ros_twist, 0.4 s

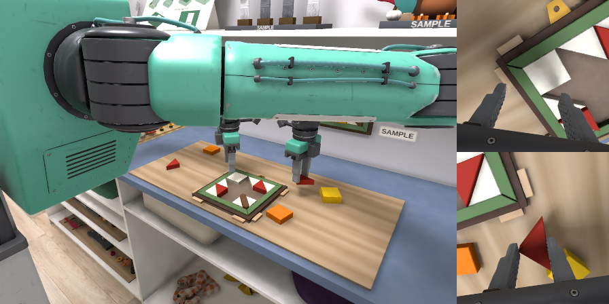R 569 -282 74, 0 0 -100, 99 -17 0, 35. L 522 -54 67, 1 1 -100, -68 -73 -1, 66. Base. Camera -138 -569 484, 72 57 -41, 61 -79 -2

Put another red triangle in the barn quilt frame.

right_twist: {linear: {x: -0.070, y: 0.192, z: -0.002}, angular: {x: -0.01, y: 0.02, z: -0.67}}
right_gripper: {position: 0.026}
left_twist: {linear: {x: -0.026, y: 0.186, z: 0.002}, angular: {x: -0.01, y: -0.01, z: 0.25}}
left_gripper: {position: 0.065}
cmd_vel: {linear: {x: 0.000, y: 0.000}, angular: {z: 0.000}}
